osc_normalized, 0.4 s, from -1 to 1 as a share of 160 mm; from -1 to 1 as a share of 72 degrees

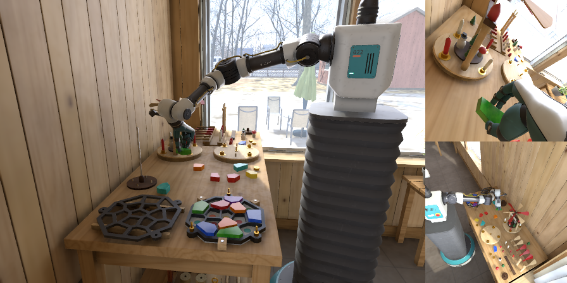R 128 -682 118, 0 0 -100, -100 10 0, 29, tips 15 23 124, 24 68 125, 6 67 125, -10 42 56, -22 42 51. Base. Camera 1131 -130 489, -89 -36 -29, -37 93 0

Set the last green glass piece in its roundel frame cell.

[-0.007, -0.007, -0.005, 0.000, 0.000, 0.000, 0.70, 0.000, 0.000, 0.000, 0.000, 0.000, 0.000, 0.000, 0.000, 0.000, 0.000, 0.000, 0.000, 0.000, 0.000, 0.000, 0.025, 0.025, -0.005]
